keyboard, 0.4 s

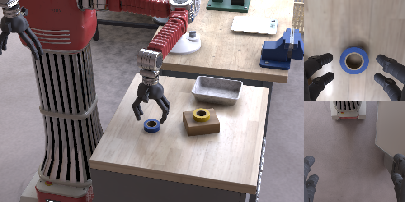R -501 880 1609, 0 100 0, 97 0 -25, 126, tips 18 -74 147, 18 74 147, -18 74 147, -18 -74 147. L -32 1116 1518, -1 100 -5, -97 1 25, 71, tips 18 44 146, 18 -43 146, -18 -43 146, -18 44 147. Camera 1171, -2 57 82, 100 3 0

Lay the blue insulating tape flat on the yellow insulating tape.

L> f32 x16 thumb 0 -9 0 index 0 9 0 middle 0 9 0 ring 0 -9 0
